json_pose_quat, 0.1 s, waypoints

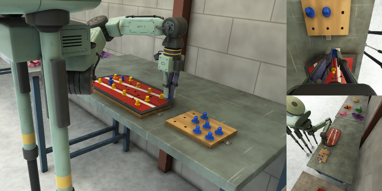R 554 -106 97, 0 0 -100, -100 2 0, 11. Base. Camera -132 -711 446, 63 68 -37, 75 -66 6
{"arm": {"position": [0.554, -0.106, 0.097], "rotation": [0.002, 0.701, -0.713, 0.001], "gripper": 0.011}, "base": [0.000, 0.000, 0.000]}

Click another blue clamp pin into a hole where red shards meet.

{"arm": {"position": [0.573, -0.031, 0.097], "rotation": [-0.002, 0.706, -0.708, 0.000], "gripper": 0.000}}
